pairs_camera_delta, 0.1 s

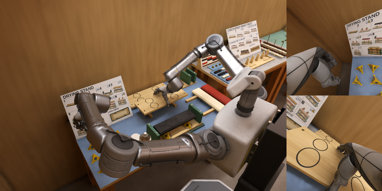R 132 38 1541, -1 77 63, -54 -54 65, 104, tips 8 -14 130, 27 128 125, 8 126 128, -12 127 123. L -283 165 1088, 1 79 62, 95 18 -24, 39, tips 14 -23 134, 26 -78 136, 6 -79 135, -10 -43 71. Base. Camera 1085, -1 -78 -62

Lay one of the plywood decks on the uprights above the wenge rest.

R: position x=+15 y=-11 z=-64 rotation rx=+0.1 ry=+0.2 rz=-0.3 thumb thumb_x=-1 thumb_y=+33 thumb_z=+4 index index_x=-1 index_y=-17 index_z=+6 middle middle_x=+0 middle_y=-11 middle_z=+3 ring ring_x=-1 ring_y=-2 ring_z=+1 | L: position x=+0 y=+0 z=+0 grip=+1 thumb thumb_x=+0 thumb_y=+0 thumb_z=+0 ring ring_x=+0 ring_y=-1 ring_z=+0 | base forward=+0 left=+0 turn_left=+0.0
